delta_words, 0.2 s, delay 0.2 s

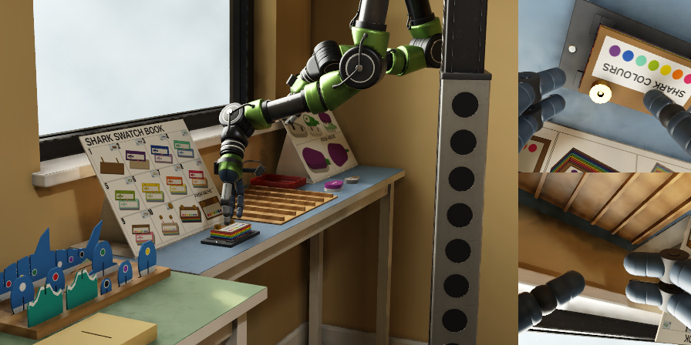R 64 268 2329, -52 85 -5, 21 7 -98, 27, tips 0 -22 129, 12 21 130, -12 22 130. L -67 458 1956, 0 100 0, -21 0 -98, 60, tips 0 39 146, 12 -38 147, -12 -39 147. Base. Camera 1270, 0 18 98, 100 0 0

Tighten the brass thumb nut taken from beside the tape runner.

R right 0 open 1t500499500i500500500m500500500 L left 1 up 58 near 18 tipnear 1 ccw 2 tipleft 4 close 1t500500500i500500500m500501500 B500500500
